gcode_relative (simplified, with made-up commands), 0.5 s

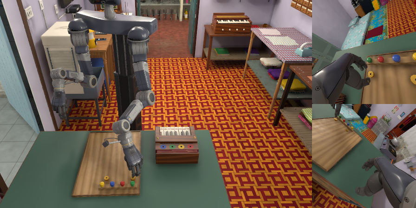R 440 -118 998, 0 0 -100, 86 50 0, 64, tips 15 7 125, 24 86 125, 6 86 125, -10 40 66, -22 39 59. L 595 408 890, 0 0 -100, -54 -84 0, 30, tips 15 -24 125, 23 -69 126, 6 -69 125, -10 -40 66, -21 -39 60. Base. Camera 1338 856 1890, -76 -32 -56, -39 92 0

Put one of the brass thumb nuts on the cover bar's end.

T1 G91 G1 X0.0 Y0.0 Z0.0 A0.0 B0.0 C0.0 S64.0
T2 G91 G1 X-0.1 Y3.0 Z-23.6 A-0.1 B0.2 C-0.3 S34.0
T2 M100 (thumb) -0.2 2.4 -0.5
T2 M100 (index) 0.0 -2.1 0.0
T2 M100 (middle) 0.0 -1.9 1.0
